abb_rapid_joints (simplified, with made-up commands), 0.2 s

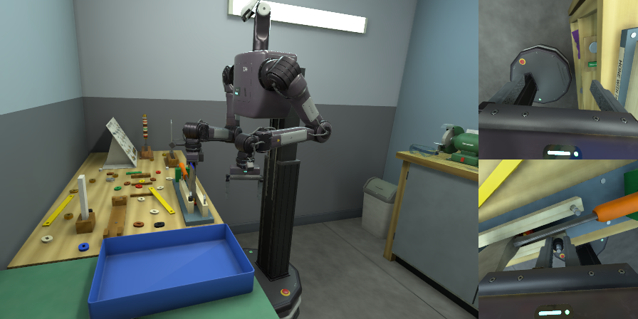R joints -2 -3 -36 103 -14 -104 70, 356 18 865, 0 0 -100, -36 -93 0, 16. L joints -47 -2 2 135 8 -88 58, 222 241 850, 0 0 -100, 93 -36 0, 110. Torso joints 809. Base. Camera 671 1101 1252, -43 -87 -26, -90 43 5
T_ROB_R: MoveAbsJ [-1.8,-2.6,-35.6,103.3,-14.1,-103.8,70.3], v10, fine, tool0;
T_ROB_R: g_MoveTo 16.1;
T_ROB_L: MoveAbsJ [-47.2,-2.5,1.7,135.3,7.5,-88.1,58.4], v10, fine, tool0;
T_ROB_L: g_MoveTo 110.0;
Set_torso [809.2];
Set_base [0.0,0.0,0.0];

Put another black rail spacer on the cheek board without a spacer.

T_ROB_R: MoveAbsJ [-1.9,-2.3,-35.7,102.7,-14.0,-102.7,70.3], v30, fine, tool0;
T_ROB_R: g_MoveTo 0.0;
Set_base [0.1,0.1,0.0];
